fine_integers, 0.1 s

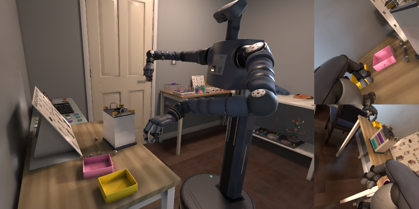R 420 -430 267, 0 1 -100, 34 94 1, 29, tips 15 25 124, 24 69 125, 6 69 125, -10 40 66, -22 40 59. L 579 240 94, 40 14 -90, -86 -28 -43, 16, tips 15 -31 124, 24 -62 125, 6 -62 125, -10 -40 66, -22 -39 59. Base. Camera 744 903 437, -27 -93 -26, -96 27 3
41968,-42997,26725,-5429,-30942,-91,2939,1497,2477,12421,2415,6942,12516,613,6889,12516,-993,4020,6563,-2174,3961,5910,57872,24012,9417,-22335,16159,-3559,1593,1462,-3134,12414,2399,-6207,12527,639,-6247,12507,-1017,-4007,6595,-2173,-3942,5936,0,0,0

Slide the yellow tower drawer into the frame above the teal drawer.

41993,-43019,26745,-5429,-30945,-83,2909,1481,2472,12421,2412,6902,12513,611,6895,12513,-993,4020,6572,-2148,3966,5869,59900,28683,8859,-22766,16636,-3025,1643,1464,-3116,12417,2398,-6133,12531,641,-6241,12510,-1021,-3999,6594,-2099,-3958,5886,-11,0,0
